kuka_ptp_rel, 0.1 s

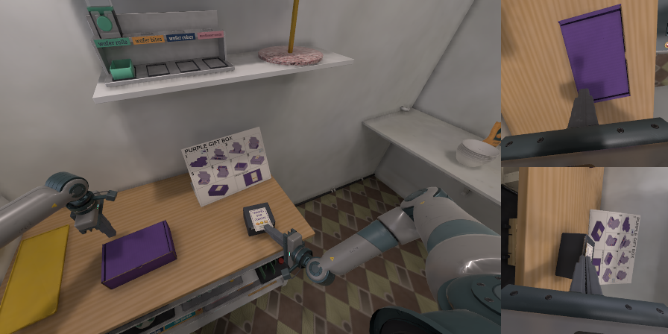R joints 49 51 -119 112 -54 -64 40, 523 -219 88, 89 31 -33, 35 -2 94, 0. L joints 59 47 -71 87 -112 84 134, 640 352 153, 3 1 -100, -99 -10 -3, 0. Torso joints 909. Base. Camera 133 -24 820, 71 -22 -67, -30 -96 0

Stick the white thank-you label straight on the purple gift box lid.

R: PTP_REL {A1 0.64, A2 0.24, A3 -0.57, A4 0.96, A5 0.32, A6 -0.47, A7 -0.38}
R: GRIP(0.0)
L: PTP_REL {A1 -0.03, A2 0.06, A3 0.00, A4 0.12, A5 -0.02, A6 -0.02, A7 0.06}
